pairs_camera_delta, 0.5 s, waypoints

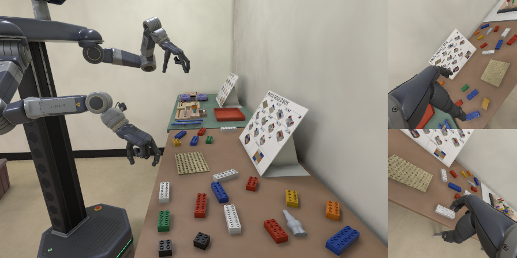R -172 109 767, 3 95 32, 100 0 -9, 62, tips 15 8 124, 24 85 126, 6 85 125, -10 40 66, -21 39 60. L -90 -283 1089, 3 95 32, -94 -8 33, 96, tips 15 12 123, 24 -105 124, 6 -106 125, -10 -40 66, -21 -39 60. Base. Camera 465, -3 -95 -32

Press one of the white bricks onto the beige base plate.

R: position x=+74 y=+72 z=+3 rotation rx=-0.7 ry=-9.5 rz=-3.7 grip=-4 thumb thumb_x=+0 thumb_y=+2 thumb_z=+0 index index_x=+0 index_y=-3 index_z=+0 middle middle_x=+0 middle_y=-2 middle_z=+0 ring ring_x=+0 ring_y=+0 ring_z=+0 little little_x=+0 little_y=+0 little_z=-1 | L: position x=+0 y=+0 z=+0 thumb thumb_x=+0 thumb_y=+0 thumb_z=+0 index index_x=-1 index_y=+0 index_z=+0 middle middle_x=+0 middle_y=+0 middle_z=+0 ring ring_x=+0 ring_y=+0 ring_z=+0 little little_x=+0 little_y=+0 little_z=+0
